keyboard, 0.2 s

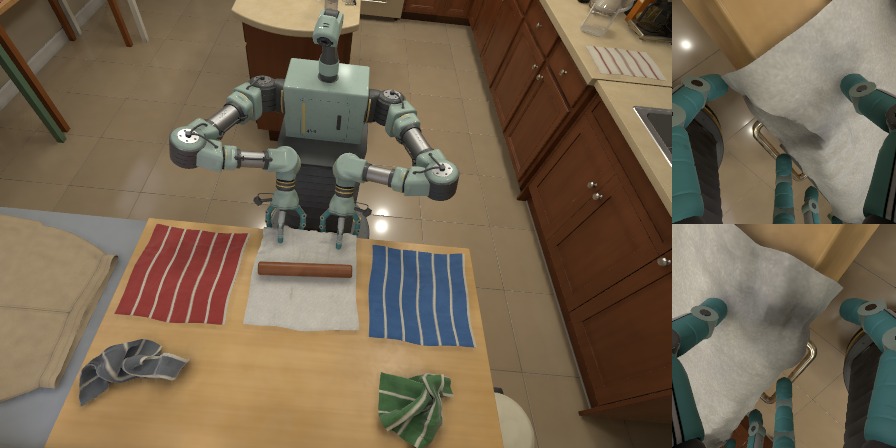R -103 1002 671, -4 87 -50, 7 50 86, 105, tips 0 -61 146, 52 30 147, -52 30 147. L 83 1002 656, -4 86 -50, -7 -50 -86, 105, tips 0 61 147, 52 -30 147, -52 -30 147. Base. Camera 1848, 6 82 58, 100 -7 0

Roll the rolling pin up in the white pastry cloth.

R> f1 s5 z3 L> f1 s5 z3
